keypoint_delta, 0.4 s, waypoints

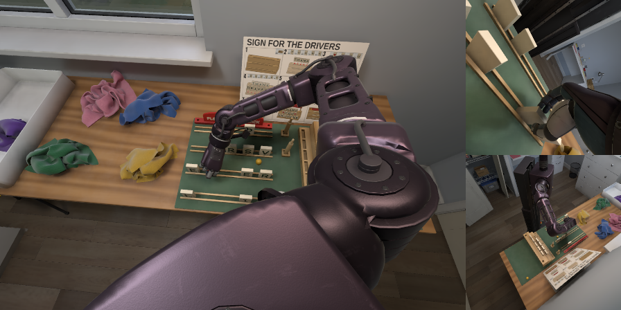R -77 593 242, -37 92 10, -11 7 -99, 26, tips 12 20 104, 20 58 105, 5 59 105, -8 34 55, -18 33 50. Base. Head -32 64. Camera 656, 0 90 44, 100 0 0

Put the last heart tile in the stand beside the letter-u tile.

R500504500500499495501499504t501501500i500499499m500500499l501500499 B500500500
